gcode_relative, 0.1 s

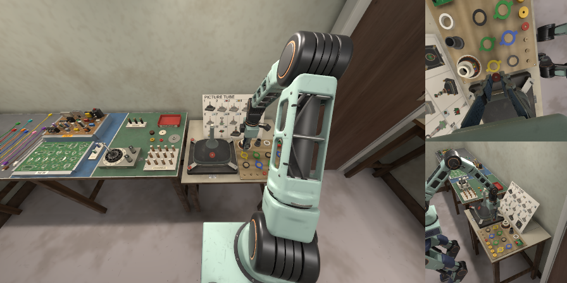R 520 -55 111, 0 0 -100, -100 -2 0, 22. Base. Camera -2 135 753, 66 0 -75, 0 -100 0

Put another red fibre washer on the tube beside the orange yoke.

G91 G1 X19.0 Y11.3 Z-1.1 A0.0 B0.0 C0.0 S19.2
